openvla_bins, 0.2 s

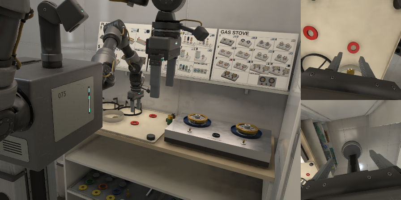R 31 -33 616, -5 95 30, -35 27 -90, 110. L -94 56 1572, -5 95 30, -55 23 -81, 52. Base. Camera 631, 5 -95 -30

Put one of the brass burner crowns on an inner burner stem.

128 128 128 128 128 128 255 94 129 142 128 133 130 120 128 128 128
